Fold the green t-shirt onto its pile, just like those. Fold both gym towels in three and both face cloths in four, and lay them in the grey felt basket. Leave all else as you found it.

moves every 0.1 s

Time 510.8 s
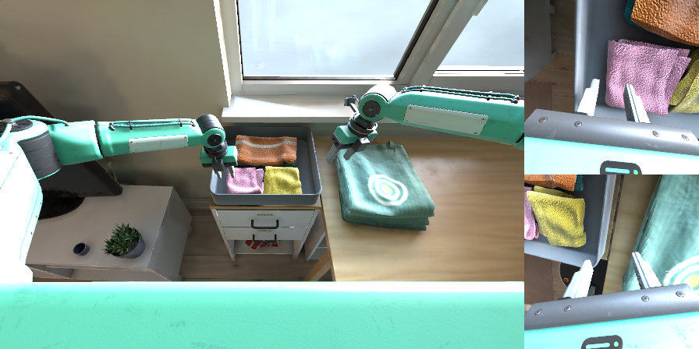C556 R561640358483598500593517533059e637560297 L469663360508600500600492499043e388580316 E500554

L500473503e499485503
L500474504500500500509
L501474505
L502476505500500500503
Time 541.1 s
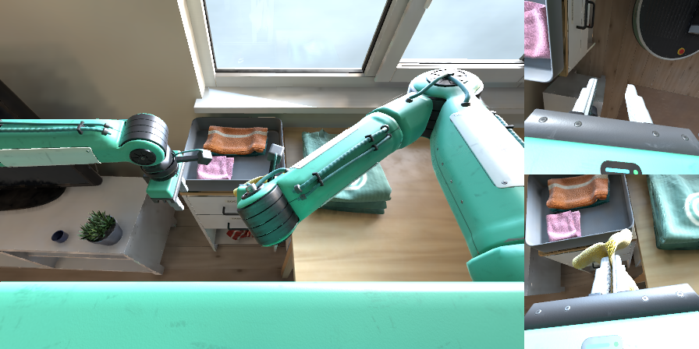C556 R503619319501575567600500499005e581565329 L449629317500600500499500400043e360559295 E500554

B471441499
B471439499
B471439499
B471440499
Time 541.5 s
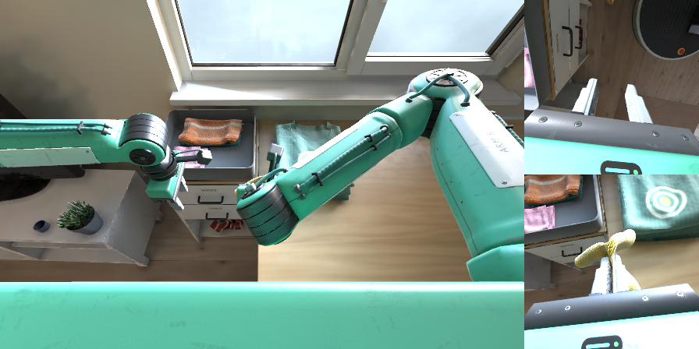C556 R502619319501575567600500499005e577565331 L448629317500600500498500400043e356559297 E500554

B471441499
B472444499
B474447499
B477452499
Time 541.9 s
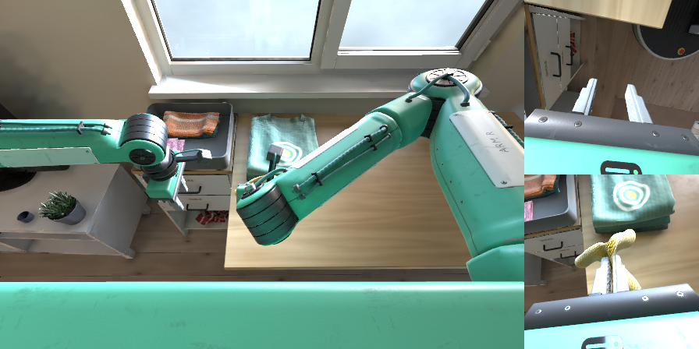C556 R502619319501575567600500499005e580565329 L448629317500600500499500400043e359559295 E500554

B479457499
B482463499
B486470499
B490478500
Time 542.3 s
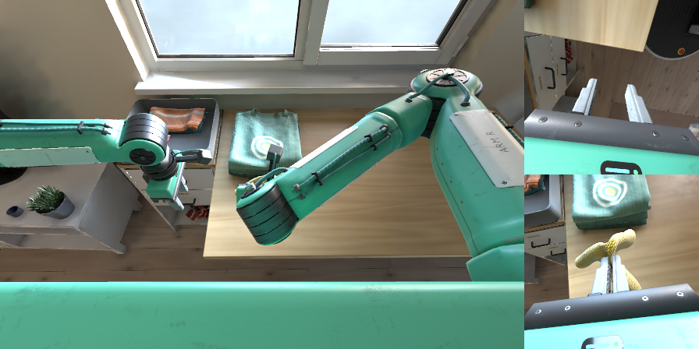C556 R502619319500575567600500499005e578565330 L448629317500600500499500400043e357559296 E500554

B493486500
hold
hold
hold
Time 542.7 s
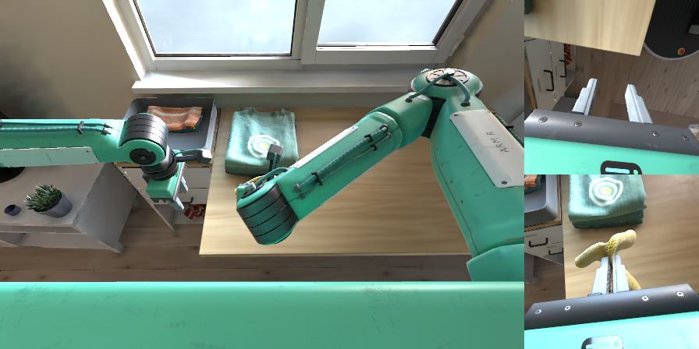C556 R502619319501575567600500499005e580565329 L448629317500600500499500400043e359559295 E500554

hold
hold
hold
hold
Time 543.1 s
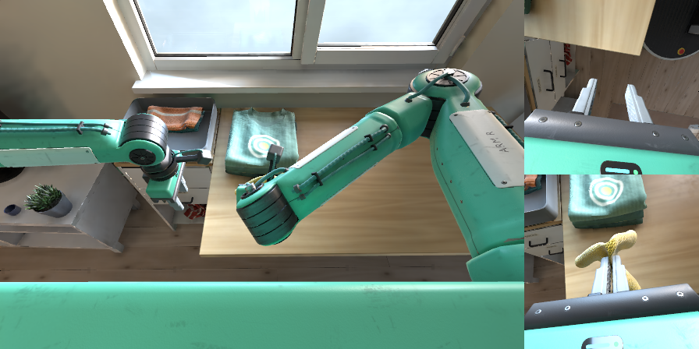C556 R502619319501575567600500499005e580565329 L448629317500600500499500400043e359559295 E500554

hold
hold
hold
hold
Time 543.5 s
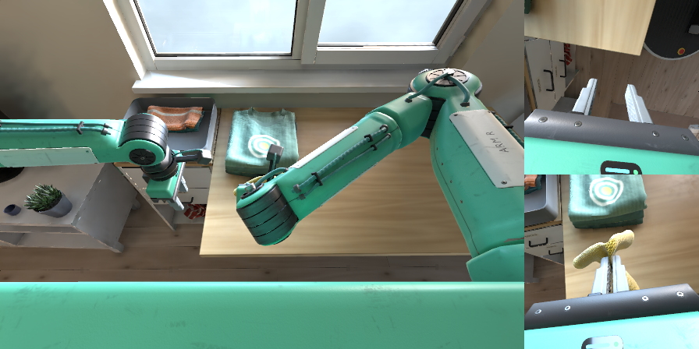C556 R502619319501575567600500499005e581565329 L448629317500600500499500400043e360559295 E500554

hold
hold
hold
hold
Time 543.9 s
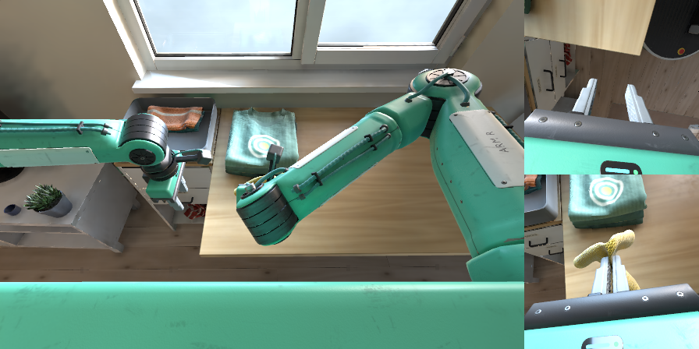C556 R502619319501575567600500499005e581565329 L448629317500600500499500400043e360559295 E500554

hold
hold
hold
hold
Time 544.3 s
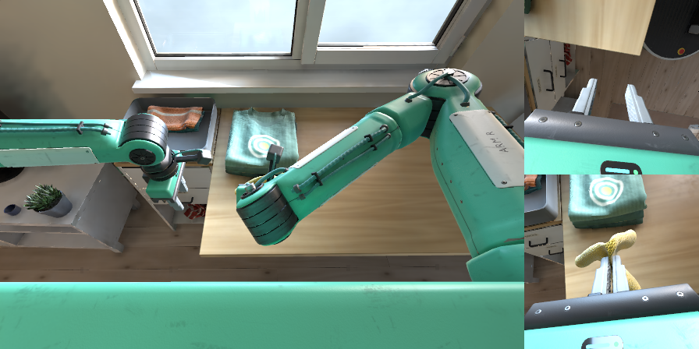C556 R502619319501575567600500499005e581565329 L448629317500600500499500400043e360559295 E500554

hold
hold
hold
hold
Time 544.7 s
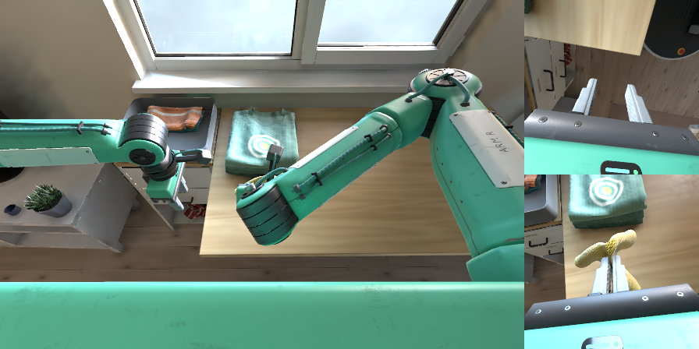C556 R502619319501575567600500499005e581565329 L448629317500600500499500400043e360559295 E500554

hold
R501500498e501495501
R501501497e498492501
R501502496e496491501 L501500499
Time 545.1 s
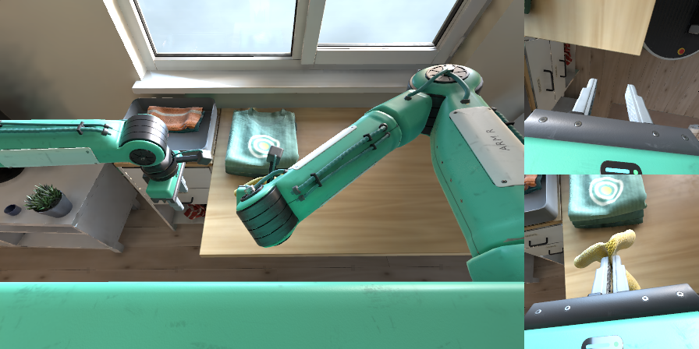C556 R502620318501575567600500499005e580563329 L448629317500600500499500400043e360559295 E500554

R501505495e495493501 L501501500
R501506495e494492501
R501508494e493494501 L502500501
R500510493e492497501 L502502501
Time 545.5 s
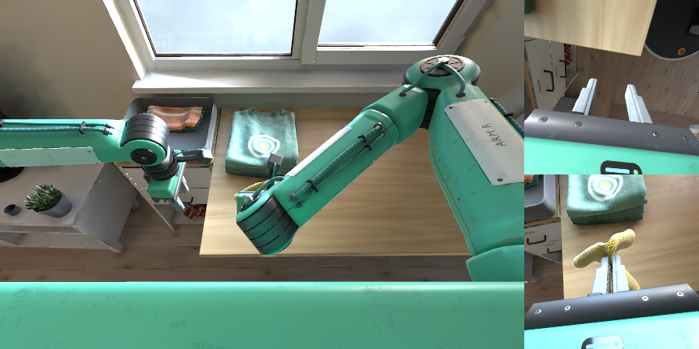C556 R502622316501575567600500499005e577560330 L449630317500600500499500400043e360559295 E500554

R500511493e493497502 L502502501
R501512494 L502502501
R501514495 L502503501
R501515495 L502503502
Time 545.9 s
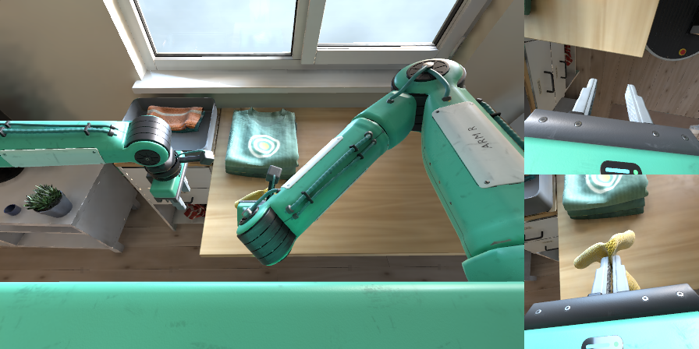C556 R502628314501575567600499499005e573562330 L449631318500600500499500400043e361560296 E500554

R500516496 L502503502
R500516497 L502503502
R500516498e499509500 L501503503
R501515499498499501500e503504499 L501503503
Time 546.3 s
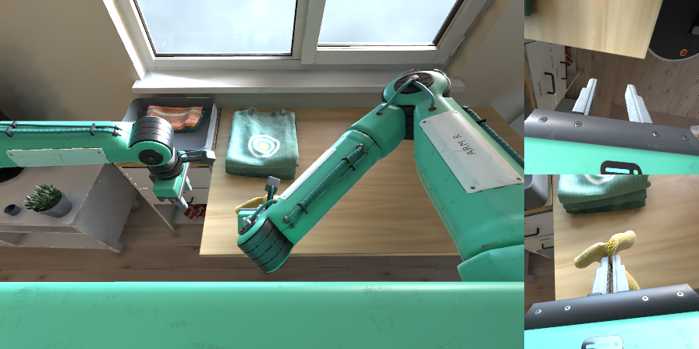C556 R502637313500575566600500500005e572567330 L449633320500600500499500400043e361561297 E500554

R500514501495500501500 L502504502
R500513506491500500500 L503504502
R501512511489500500500 L502504503
R501512515489500500500e525505496 L502503503
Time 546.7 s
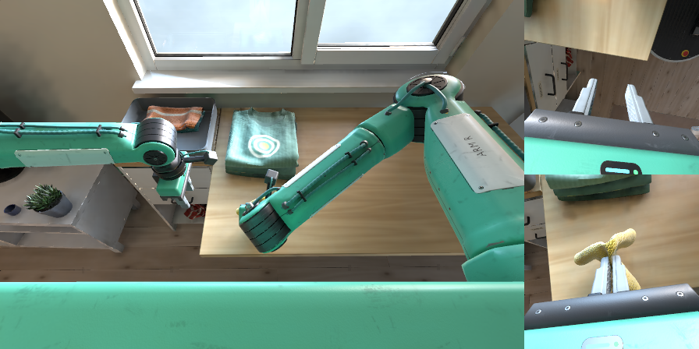C556 R502643317500583555600500500005e577568329 L450635322500600500499500400043e362562298 E500554

R500512517489500500500e522507495 L502503502500499500500
R500511518489500500500e519502496 L502503502
R500509517489500501500e515500496 L502504502
R500509515489500501500e511499497 L502504502
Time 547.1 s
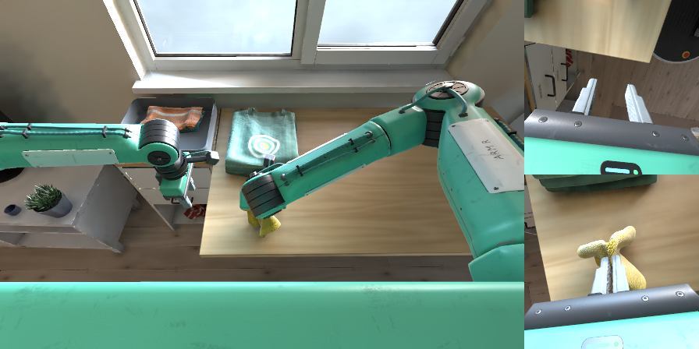C556 R501648325500592540600500500005e586570327 L450638323500600500499500400043e363563299 E500554

R501508513489500500500e510499498 L501503502
R501507511489500500500 L501503503
R500506509489501500500 L502504503
R501505509490501500500 L502504502
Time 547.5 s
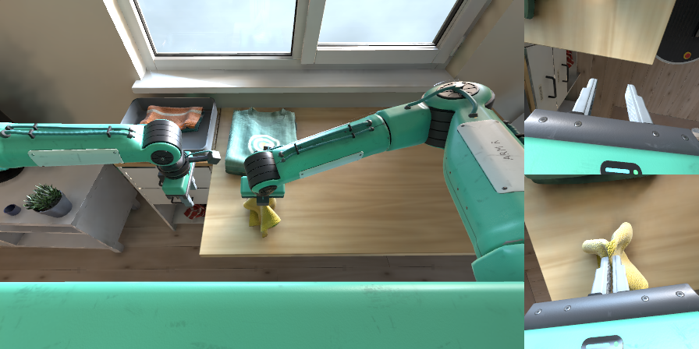C556 R501651330500597524600500500005e589570326 L451639325500600500499500400043e364563299 E500554

R501506509490500500500 L502504502
R500506508489500500500 L502503502
R500507508489500500500 L502503502
R501508508490500500500 L502504503
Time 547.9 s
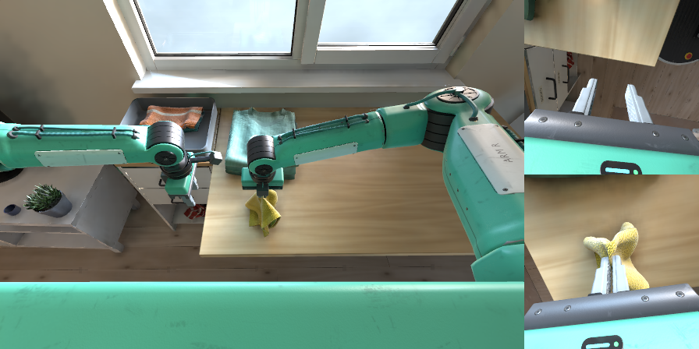C556 R501654334500600509600500500005e590572326 L451641326500600500499500400043e365564300 E500554

R501510508491500500500 L502504503
R501513508493500500500 L501503502
R500515508495500500500e494508500 L501503502
R500516508496500500500e493508500 L502503502
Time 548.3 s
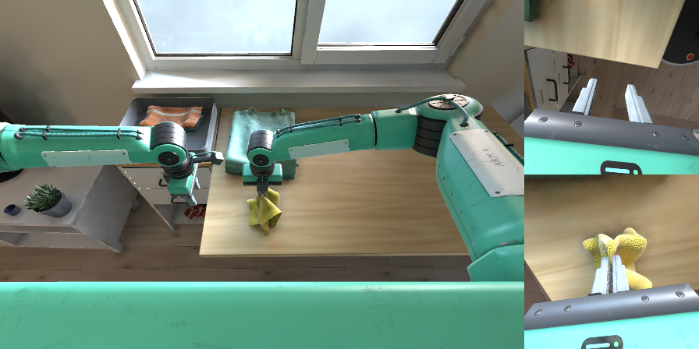C556 R501661339500600497600500500005e588575325 L452643327500600500499500400043e365566301 E500554

R501517507496500500500 L502503502
R501516505497501500500 L502503502
R501513504498500500500 L502503502
R501512503 L502502502
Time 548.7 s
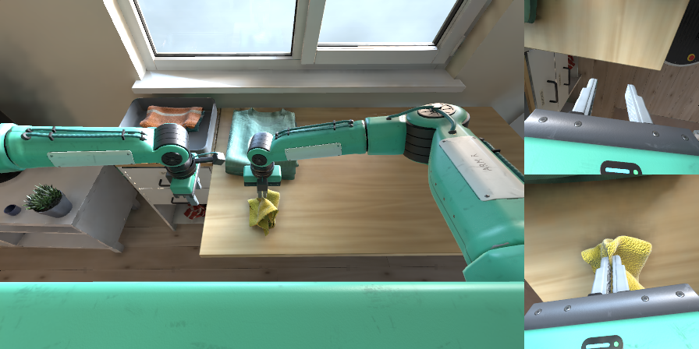C556 R501668341500600492600500500005e586580325 L452645329500600500499500400043e366566302 E500554

R501511503 L501502501
R500509502 L501501501
R500508502 L501501501
R501506501
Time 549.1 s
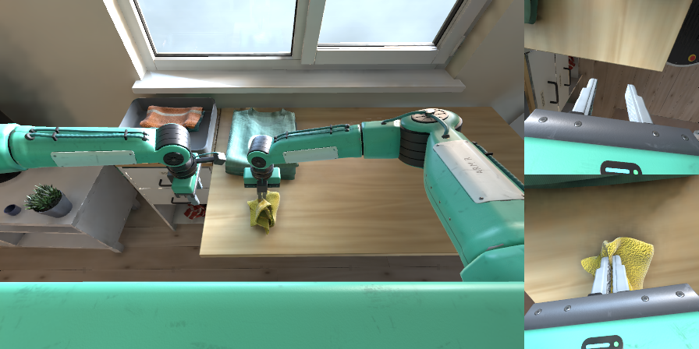C556 R501673343500600492600500500005e585583325 L452646330500600500499500400043e367567302 E500554

R501505500 L501500500
R501504500 L501500500
hold
hold
hold
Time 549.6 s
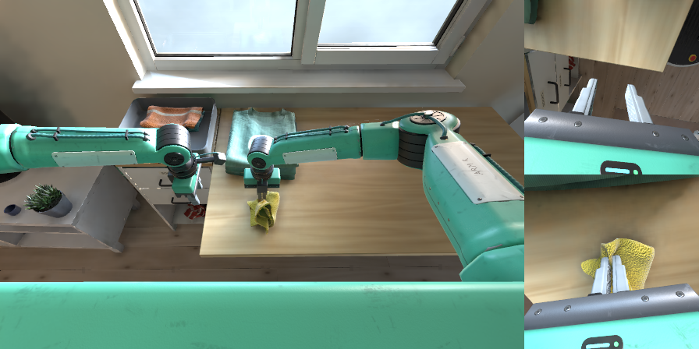C556 R501674343500600493600500500005e584584324 L452647330500600500499500400043e367567302 E500554

R502501499501501500510
R502500499
R502498499500500500523
R501496499 L501499499
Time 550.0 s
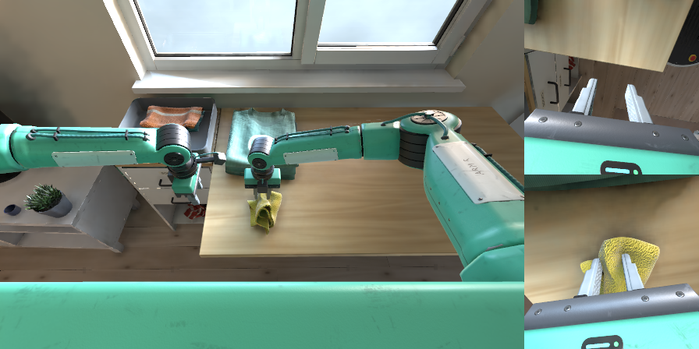C556 R501673343500600493600500500030e585584324 L452647330500600500499500400043e367567302 E500554

R500495499500500500512
R500494499
R501493499
R501490499501500500500e501492502
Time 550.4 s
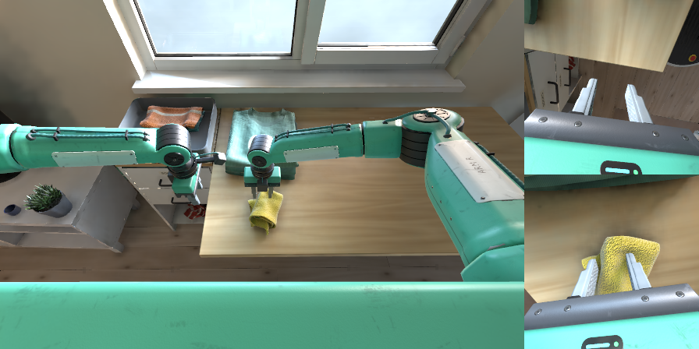C556 R501671343500600493600500500042e585582324 L452647330500600500499500400043e367567302 E500554

R501487499502500500500
R502481499503500500500
R504474499504500500500
R506473497504500500500
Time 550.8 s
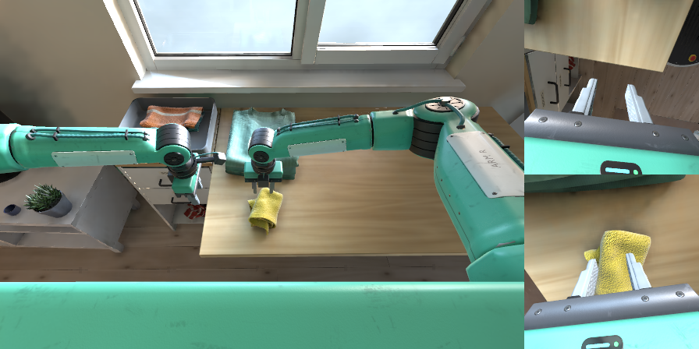C556 R502661343500600498600500500042e588577325 L452646330500600500499500400043e367567302 E500554

R508475496503500500500
R511478491502500500500e513485499
R513479485
R515482479
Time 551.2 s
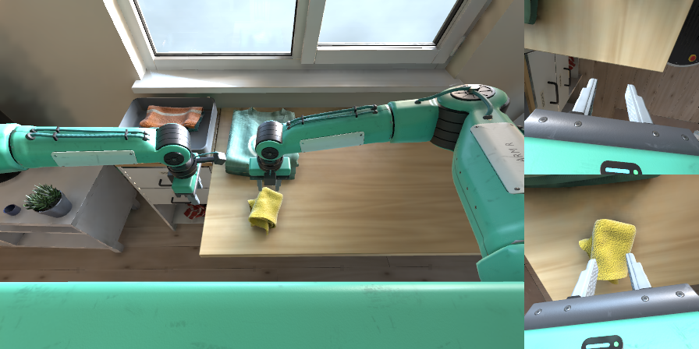C556 R506653339500600501600500500042e594570325 L452646330500600500499500400043e367567302 E500554

R515485477
R512489481
R509493488
R505497494
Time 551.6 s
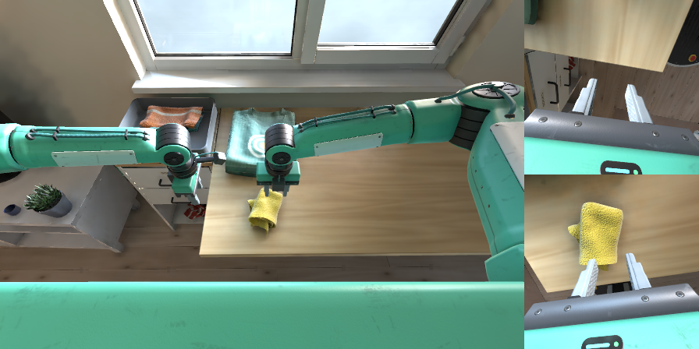C556 R511648331500600501600500500042e600567323 L452646330500600500499500400043e367567302 E500554

hold
R500500498
hold
R500500498
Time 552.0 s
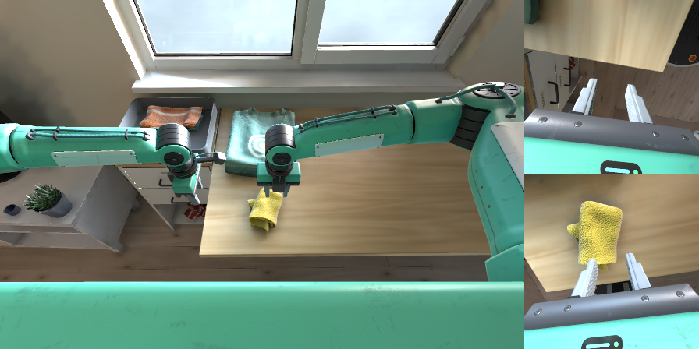C556 R511648331500600501600500500042e600567322 L452646330500600500499500400043e367567302 E500554

R498503494
R496507488
R493511481
R491515476e488509503
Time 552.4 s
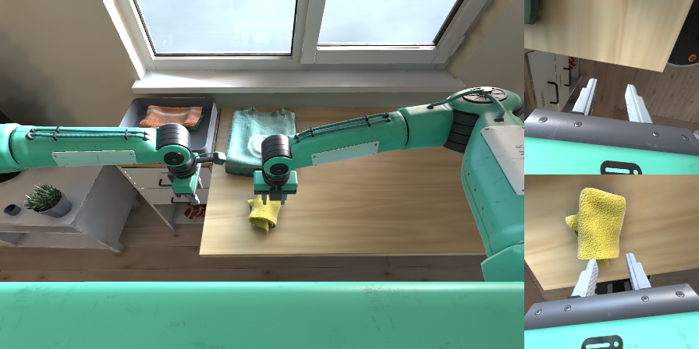C556 R509652325500600500600500500042e598570323 L452646330500600500499500400043e367567302 E500554

R490517474
R490515475
R492512479
R495509486
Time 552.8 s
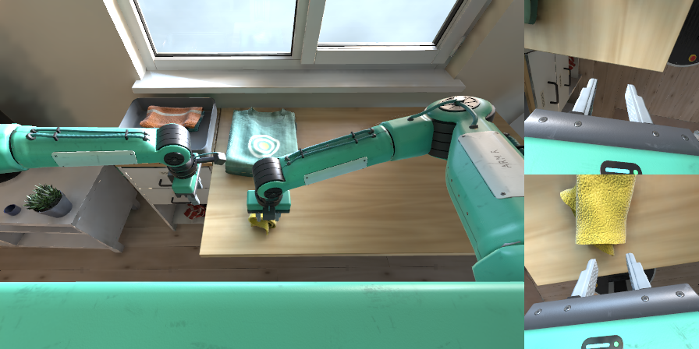C556 R505659315500600501600500500042e593575324 L452647330500600500499500400043e367567302 E500554

R497504492
hold
R501499499
hold
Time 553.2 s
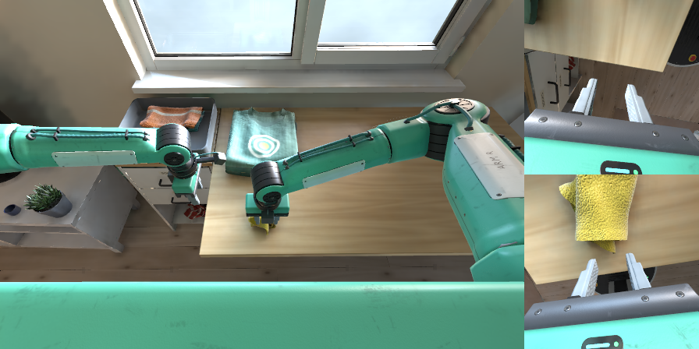C556 R504660314500600500600500500042e592577324 L452647330500600500499500400043e367567302 E500554

R501500499500500500495
R500505499
R500510498499500500491
R500517498
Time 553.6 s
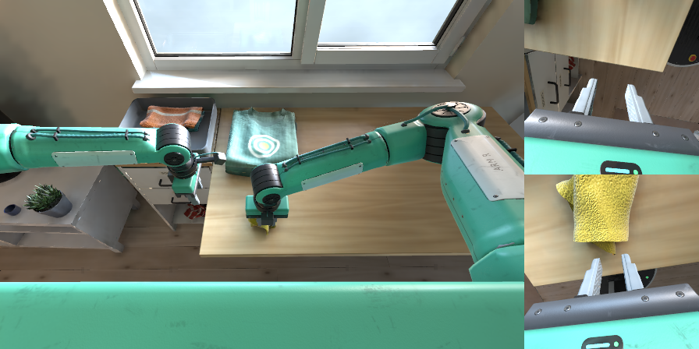C556 R504663314500600499600500500030e592578324 L452647330500600500499500400043e367567302 E500554

R500522499
R501524499e497512498
R501522499
R501518499
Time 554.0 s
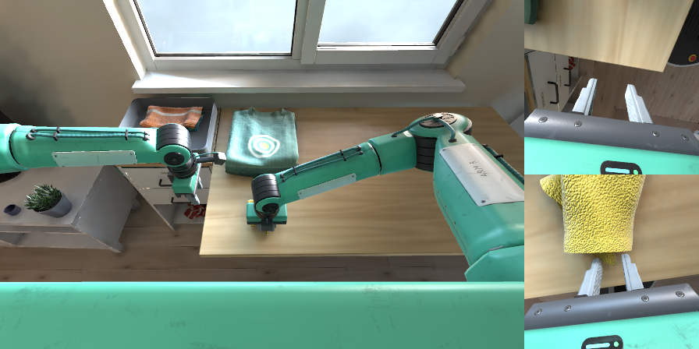C556 R504673313500600499600500500030e590584323 L452646330500600500499500400043e367567302 E500554

R500512500
R500506499
hold
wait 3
R501500500
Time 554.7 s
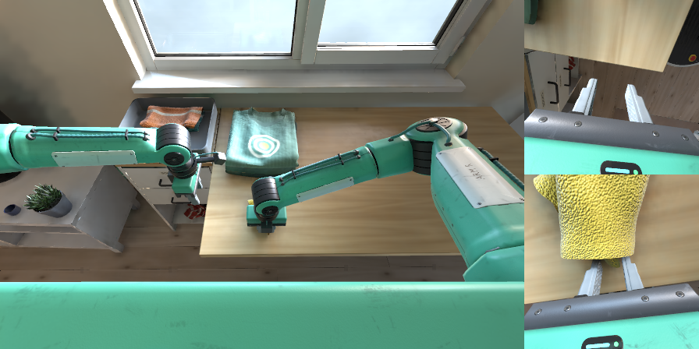C556 R504676314500600499600500500030e590586322 L452646330500600500499500400043e367567302 E500554

R500502501501500501500
R500504501
R501505500
R501505500
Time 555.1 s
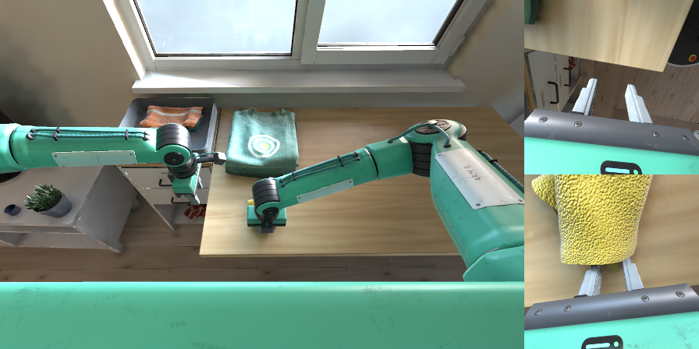C556 R504678314499600500600501500030e590587322 L452646330500600500499500400043e367567302 E500554

R501505499
hold
hold
R501500499500500500490
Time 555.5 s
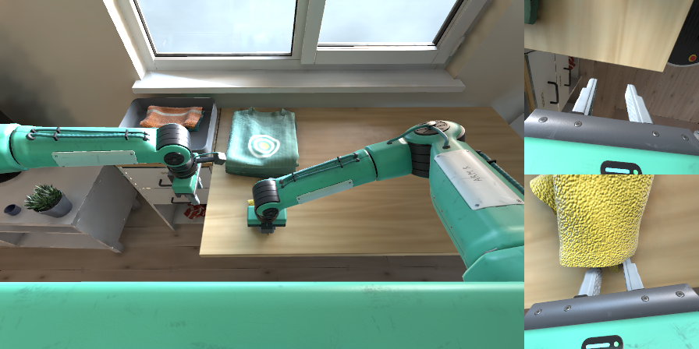C556 R504679315499600500600501500029e590588322 L452647330500600500499500400043e367567302 E500554

R501500499500500500490
hold
hold
R500501498500500500490
R500501499500500500490
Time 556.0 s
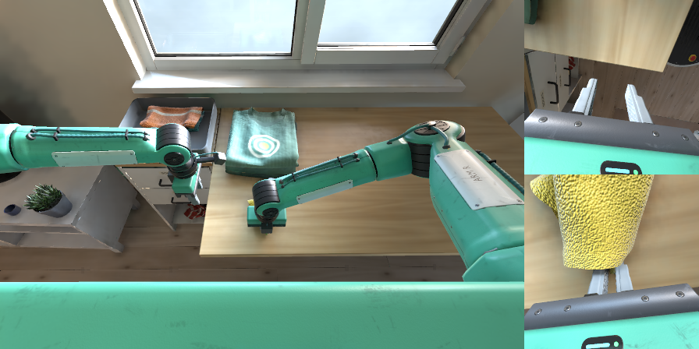C556 R504679315500600501600500500011e589588322 L452646330500600500499500400043e367567302 E500554

R501500499500500500503
hold
R501501499500500500493
R501501499500500500493
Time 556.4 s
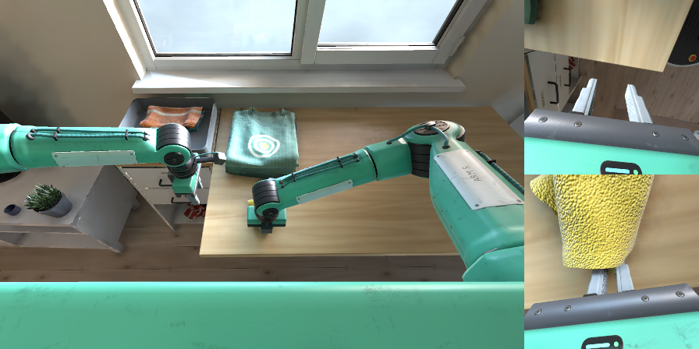C556 R504679315500600501600500500013e589588322 L452646330500600500499500400043e367567302 E500554

hold
R501500498
hold
R501501499500500500490
hold
